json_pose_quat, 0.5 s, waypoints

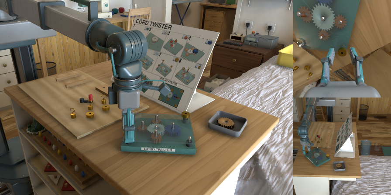R 936 -22 57, -1 0 -100, 80 -60 -1, 46. Base. Camera 1342 -390 430, -61 66 -44, 73 69 2
{"arm": {"position": [0.936, -0.022, 0.057], "rotation": [0.002, -0.895, -0.445, 0.003], "gripper": 0.046}, "base": [0.000, 0.000, 0.000]}

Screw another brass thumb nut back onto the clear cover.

{"arm": {"rotation": [0.000, -0.451, -0.893, 0.003], "gripper": 0.060}}
